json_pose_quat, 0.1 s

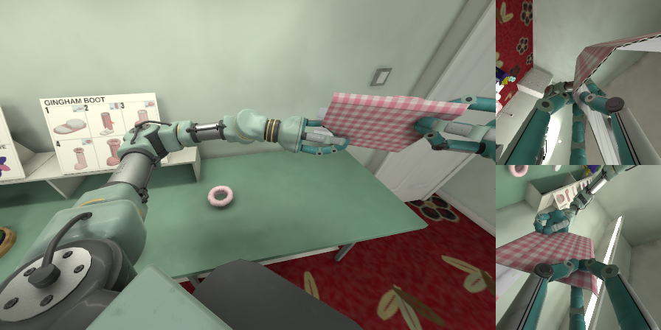R 472 -89 505, -9 100 -4, -30 1 95, 0, tips 0 -6 145, 3 4 145, -10 2 146. L 505 18 418, 21 -98 0, 82 18 54, 3, tips 0 11 147, 8 -5 147, -7 -5 147. Base. Head 30 40. Camera 100 42 630, 66 38 -65, 50 -87 0
{"right": {"position": [0.472, -0.089, 0.505], "rotation": [0.074, -0.140, 0.708, 0.689], "gripper": 0.000, "thumb": [0.000, -0.006, 0.145], "index": [0.003, 0.004, 0.145], "middle": [-0.010, 0.002, 0.146]}, "left": {"position": [0.505, 0.018, 0.418], "rotation": [0.654, 0.581, 0.403, -0.269], "gripper": 0.003, "thumb": [0.000, 0.011, 0.147], "index": [0.008, -0.005, 0.147], "middle": [-0.007, -0.005, 0.147]}, "base": [0.000, 0.000, 0.000], "head": [0.522, 0.699]}

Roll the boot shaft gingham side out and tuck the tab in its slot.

{"right": {"gripper": 0.022, "thumb": [0.000, 0.013, 0.133], "index": [-0.019, -0.011, 0.125], "middle": [0.019, -0.010, 0.125]}, "left": {"position": [0.511, 0.019, 0.422], "rotation": [0.693, 0.642, 0.292, -0.150], "gripper": 0.000, "thumb": [0.000, -0.005, 0.140], "index": [-0.010, 0.006, 0.136], "middle": [0.007, 0.003, 0.137]}, "head": [0.520, 0.701]}
